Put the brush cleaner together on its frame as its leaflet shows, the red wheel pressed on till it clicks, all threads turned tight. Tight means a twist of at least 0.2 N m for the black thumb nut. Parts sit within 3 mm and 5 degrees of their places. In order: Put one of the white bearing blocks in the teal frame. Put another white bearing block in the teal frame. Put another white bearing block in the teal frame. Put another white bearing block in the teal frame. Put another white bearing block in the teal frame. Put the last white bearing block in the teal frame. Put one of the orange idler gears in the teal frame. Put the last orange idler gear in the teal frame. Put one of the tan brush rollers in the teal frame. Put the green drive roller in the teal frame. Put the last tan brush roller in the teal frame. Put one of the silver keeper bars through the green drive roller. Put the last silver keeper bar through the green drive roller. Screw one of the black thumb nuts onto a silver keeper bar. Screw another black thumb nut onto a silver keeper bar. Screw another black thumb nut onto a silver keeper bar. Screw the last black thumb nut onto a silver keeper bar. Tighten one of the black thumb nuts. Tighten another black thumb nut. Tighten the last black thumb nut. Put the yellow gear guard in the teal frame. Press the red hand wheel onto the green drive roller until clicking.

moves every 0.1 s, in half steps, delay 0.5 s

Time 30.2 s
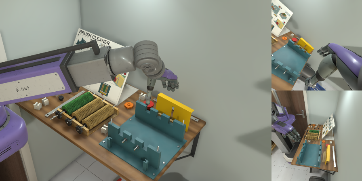C536 R530649441500600500562500579093t515490622i521603619m504605623r487605619l472601598e492606419

hold
R499498501
Ri501500500r500493502l500498501
Ri502500500m501500500r500464501l501481507
Rm502500500r501442485l504457503
Rm502500500r503439464l509440482
Ri501500500r504462462l509452467
Rr503484472
Rr501496491l503493484
Rr500499494
R499510516t500504500i500497501m500496500l501499498
R497524542t500507500i500494502m500493500r500500497
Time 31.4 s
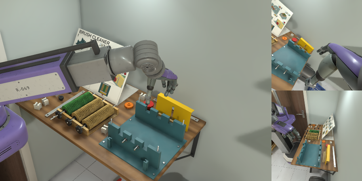C536 R530648441500600500562500579093t515490622i523603619m506605623r490540598l477547595e492606420

R496542572500498500500t500510500i500491503m500490500
R494556596500496500500t500511500i500492502m500489500
R494564610t500511500i500491502m500489500
R493568617501496499500t500511500i500491501m500489500
R493568617501496499500t500510500i500490501m500489500
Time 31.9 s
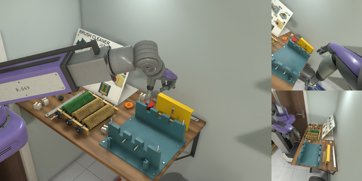C536 R530650443500600500562500579093t515492622i524602620m506603623r491532579l482532571e492608422

R494570616501496499500t500507500i500489500m500489500
R494570616501496499500t500506500i500489500m500489500
R496570617501496499500t500505500i500489500m500495500
R494570616501496499500t500506500i500496500m500495500
R494570616501496499500t500507500i500496500m500497500
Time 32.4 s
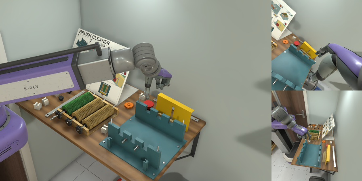C536 R529665469500600500559501581063t515509622i524587623m506586623r491532579l482532571e491621444

R494570613501494499500t500500499i500496499m500497499l501500500
R494572616t501515496i499488498m500490497r500499496l501500497
R494572613501496499500t500498500i500499500m500499500r500500499l501500500
R496572615501496499500t500500501i500503501l500500501
R496572615501496499500t499497502r500500501
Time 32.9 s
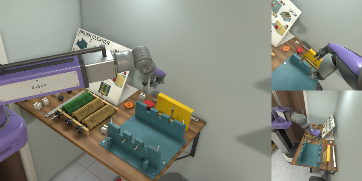C536 R528683498500600499556501583040t515518622i524574623m506574623r491532579l482532571e491636468

R496574615503496500500
R494576610503496500500
R496578606501496499500
R496576589
R499570561501498499500
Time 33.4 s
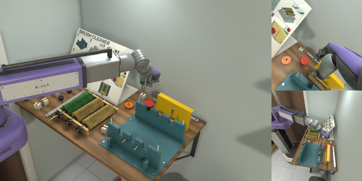C536 R527701527500600499553501585033t515522622i524570623m506570623r491532578l482532570e493651492

R499548530
R499522510
hold
hold
hold
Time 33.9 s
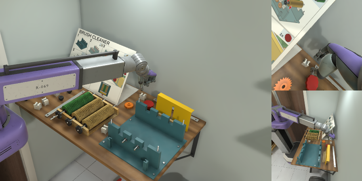C536 R526721552500600499550501586032t515524622i524571623m506571623r491531579l482532571e495668513

hold
R500496497
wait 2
R500500497
R500516497
R500532497501498501500
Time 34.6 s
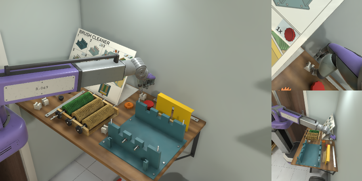C536 R526726555500600500550500587032t515524622i524571623m506571623r491531579l482532571e495671514

R497542497
R499538496
R499524499
hold
hold
hold
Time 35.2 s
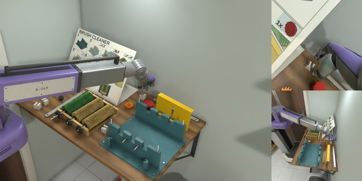C536 R526730555500600500549500587032t515524622i524571623m506571623r491531579l482532571e495675514

Rt500505500i500494500m500497500
Rt500507500i500493500m500493500
Rt500507500i500492500m500495500
Rt500506499i500494499m500495500
Rt500501500i500498500m501500500
Rt501507497i499496499m500497499r500499498l501500499
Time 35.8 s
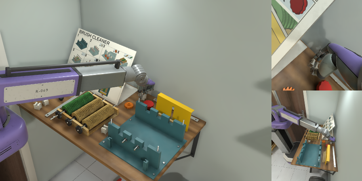C536 R526734555500600501549500587032t515524622i524571623m506571623r491531579l482532571e495678514

Rt502512496i499493499m500495498r500499496l502499497
Rt502515494i499491498m499493497l502499496
R501482496i499491498r500499496l502499496
R503456489t501513496i499491498m500494498r500499496l502499496
R510428470500502500500r500499496l501499496
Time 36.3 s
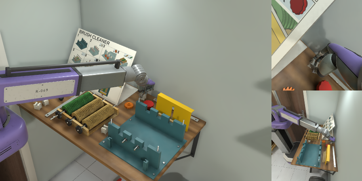C536 R526734555500600501549500587019t515530622i524564623m506565623r491531579l482532571e495678514

R523410446500504500500r500499496l501499496
R533402425499504501500r500499496l501500497
R537402412499504501500t502515495i498490498m499494498r500499496l501500498
R540404407500506500500t502516494m499493497r500499496l500501498
R542406401500506500500t503518493i498489497m499492497r500499496
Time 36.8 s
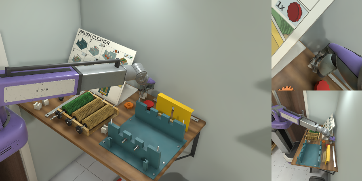C536 R526729553500600501549500587015t515533621i524563623m506563622r492530574l484530564e496672512

R542410398500506500500t503517493i498490497m500493497r500499496l500501499
R544416397499506499500t503517494r500500496l500501498
R545424393499508499500t503518493i498489497
R548434387m500492497
R551456384499506501500t503519493i499488497r500501498
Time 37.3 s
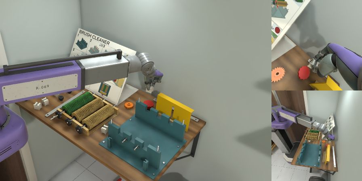C536 R535705534500600501553500585015t514532621i524562623m506563622r492528569l484530559e502651493

R552482380499506501500r500501498
R547524391497506500500
R534572418499506499500
R520598449
R510596476500504500500t502518493r500500498
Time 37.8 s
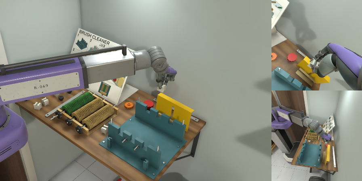C536 R546686507500600501557499582015t515533621i523563623m507563622r492528565l483531557e510637471

R503566492
R499530499
R497506500499500499500
Rt502511496i498492498m499495498
hold
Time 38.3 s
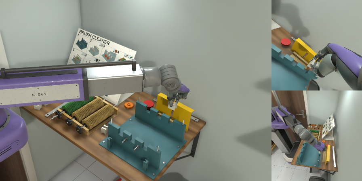C536 R555699486500600500561500579015t515533621i524562623m507563622r492529564l483531556e517650456

hold
Rt502513496
R497498500
hold
R499498501
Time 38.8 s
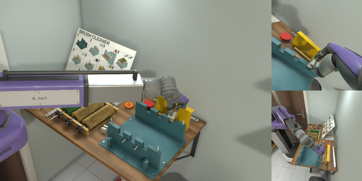C536 R555706485500600500562500579015t515532621i524562623m506563622r492529564l483531556e516654456

hold
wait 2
R499508499503498500500
R501520499506498503500
R501530499
R500532500
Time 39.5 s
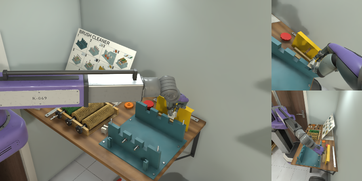C536 R555706486500600500562500579015t515532622i524562623m506563622r492529564l483531556e516654457

R499534499
R499534499
R499520499
hold
hold
hold
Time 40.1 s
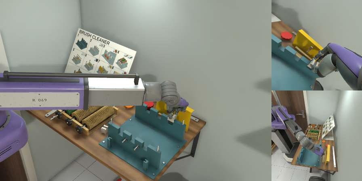C536 R555712486499600502561499579015t515532622i524562623m506563622r492529564l483531556e517660456

Rt501507498i499495499m500498499r500500499
Rt500499500i501500500m501500500r500500499
Ri500501500m500501500r499500500
Rt500499500r499500500
Ri499501500m499501500r500500499
Rt500499500i500501500m500501500r500500499
Rt500495500i500505500m500505500r500500501l500500501
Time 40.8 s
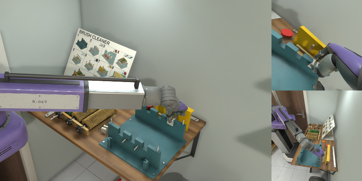C536 R555716485499600502561499579017t515531622i524563623m506563622r492529564l483531556e517662456

Rt500492500i500506500m500507500r500501507l500500502
Ri500506500r500501506l500500508
Rt500497500r499502509l500501510
Rr499502507l499501507
Rt500501500r499501506l499501504
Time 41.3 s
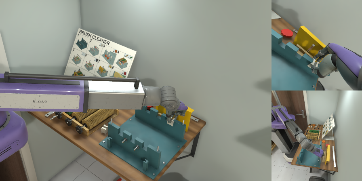C536 R555716485499600502561499579022t515529622i524566623m506566622r492529564l483531557e517663456

R499484501l500501502
R497458500501498499500l500501504
R480438508501490499500
R452432523503478497500l500500503
R424444540504466496500l500500501
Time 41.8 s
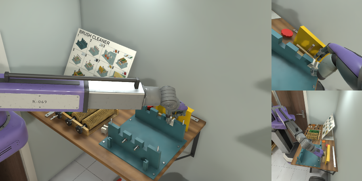C536 R555716485499600502561499579033t515523622i524572623m506572622r491531576l482532566e517663456

R401462551506458494500l500500501
R387478557507452493500
R380488561507450493500
R380494561507448493500
R380500561507446493500
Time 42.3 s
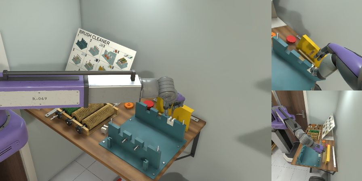C536 R547703490501600504550496587033t515524622i524572623m506572622r491531578l482532570e512652457

R384504559507446493500
R383506561507444493500
R381508559507442493500
R381510559508440494500
R381512559508440494500
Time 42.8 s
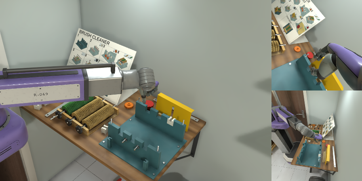C536 R519700505505599510509490599033t515524622i524572623m506572622r491531578l482532570e493651465

R384514559507440493500
R385514558507440493500
R385516558507440493500
R384516559507440493500
R383518561507440493500
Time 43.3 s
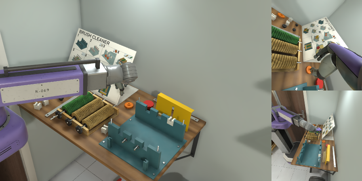C536 R489702521505598518459485590033t515524622i524572623m506572622r491531578l482532570e479654477

R384518559507442493500
R384520559508440494500
R387522559508442494500
R388522558507444493500
R387522559507446493500
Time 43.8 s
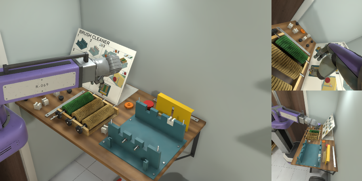C536 R461706536502597525419487558033t515524622i524572623m506572622r491531578l482532570e464657495

R384524559506446494500
R387526559506448494500
R387528559506448494500
R388530558506450494500
R390532557507454496500
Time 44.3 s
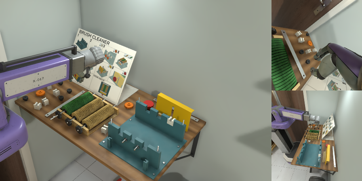C536 R431711551495595530401491512033t515524622i524572623m506572622r491531578l482532570e447661517

R407536548507462496500
R435542534506474497500
R463536520503484500500
R486518506
R497504500500498500500
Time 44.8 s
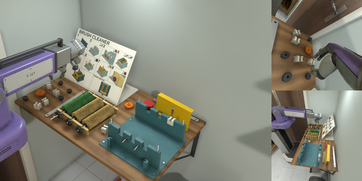C536 R403719566487595530405497468033t515524622i524572623m506572622r491531578l482532570e425666540

hold
hold
hold
hold
hold
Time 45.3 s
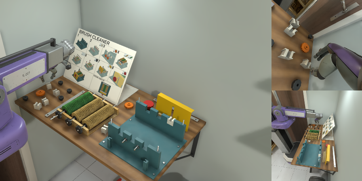C536 R394726572485594530410500456033t515524622i524572623m506572622r491531578l482532570e417672548

R503498497
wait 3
R500516494
R501534493503498500500
R500544494
R501540496
R500524497
hold
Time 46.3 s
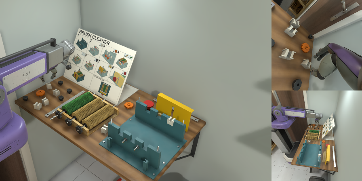C536 R394726571485594530410500456033t515524622i524572623m506572622r491531578l482532570e418673548

R501498499
hold
hold
Rt500503500i500496500m500498500
Rt500507500i500493500m500494500
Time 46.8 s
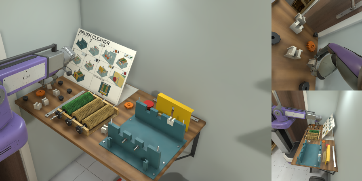C536 R394735571485594531411500455033t515524622i524572623m506572622r491531578l482532570e418679548

Rt500510500i500495500m500491501
Rt500504500i500494500m500496501
Rt500504500i500495499m500496500
Rt501503499i500498500m500498499
Rt502512496i499495499m500494498r500499497l501500498
Rt503520492i498492498m500491496r500499496l502499496
R504484496500502500500t502520492i498490497m500490496
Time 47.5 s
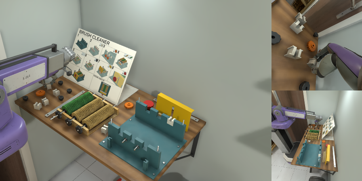C536 R394735571485594531411500455019t515531622i524566623m506565623r491531578l482532570e418679548

R510460493500506497500t502520492i499488497m500489496r500499496l502499496
R531442480501518493500r500499496l501499496
R564438462501534487500m499490496r500499496l501499496
R591442449499548484500i498490498r500499496l501499496
R605450443496556484500r500499496l501500497
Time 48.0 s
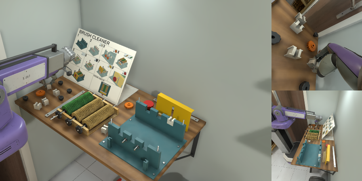C536 R394734571485594531410500456015t515533621i523564623m506563623r491530575l483531566e418679547

R610458443496562484500r500499496l500500497
R613464443494564486500t502518493r500499496
R619466446494568486500t502517494i499492498m500492497r500500496l500501498
R622468449496568487500t502515494
R623470453497568489500t502514495i499493498m499493497r500500497
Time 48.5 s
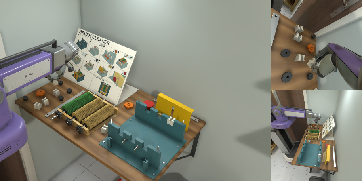C536 R412720562504595532402509485015t515533621i524563623m506563623r491529570l484530560e426664531

R623474456499568490500t502513495i499494498r500500497
R626474456499568490500t502513496m499494498
R623476453500568492500
R623476451503568492500t502516495m500494498r500501498
R620478445504568493500
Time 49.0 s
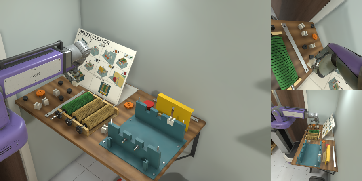C536 R442712548528594518410519540015t515532621i524563623m507563623r492528566l483531557e439655511

R619480441504568493500t502514495r500501498
R616480435507568493500
R616480429510568493500t501512496i499494499m500494498
R616480427511568494500i499495499m500495498
R616482427511566494500
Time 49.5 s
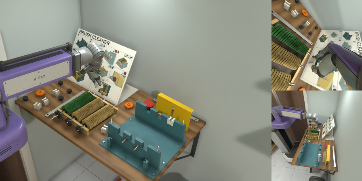C536 R473706535538592498450522583015t515532622i524563623m506563623r492529565l483531556e452651498

R616486429511562494500t501511496
R619490432513558493500
R622492435514556494500
R622496438514552494500t502512496
R622504438513548496500t502514495i499494499m500494498
